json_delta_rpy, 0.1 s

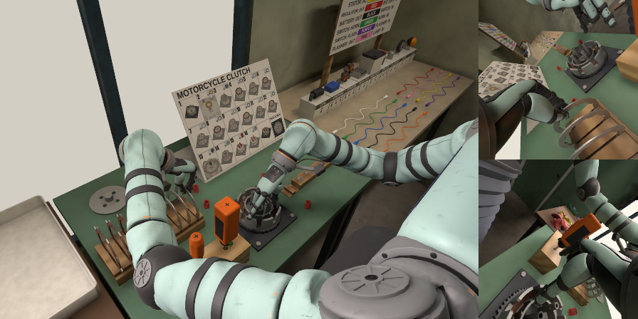R 372 -5 121, 0 17 -99, 0 99 17, 57, tips 13 -8 104, 13 87 105, 5 36 63. L 553 96 119, 0 0 -100, 0 100 0, 0, tips 13 -32 105, 21 -43 106, 6 -44 106. Base. Camera 77 412 709, 52 -56 -65, -70 -72 6

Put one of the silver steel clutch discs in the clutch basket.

{"left": {"thumb": {"thumb_x": 0.0, "thumb_y": -6.1, "thumb_z": -2.9}, "index": {"index_x": -1.1, "index_y": 3.3, "index_z": -1.1}, "middle": {"middle_x": -0.1, "middle_y": 2.1, "middle_z": -2.0}}}
